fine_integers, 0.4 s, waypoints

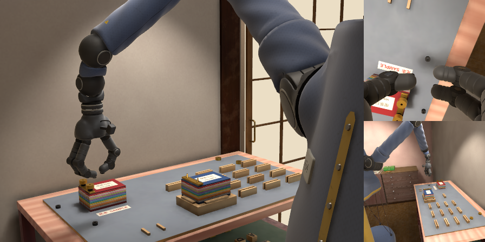R 580 -613 163, 0 0 -100, 71 70 0, 21, tips 0 -23 158, 15 21 160, -15 21 160. Base. Camera 382 597 552, -4 -98 -20, -100 5 -2
58043,-61303,16270,-12122,-28960,-16,2138,0,-2284,15838,1517,2123,15988,-1517,2085,15978,0,0,0

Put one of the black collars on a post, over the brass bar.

57689,-61346,16461,-12140,-28989,-73,2138,0,-2276,15839,1517,2134,15980,-1517,2095,15971,2173,-5,338
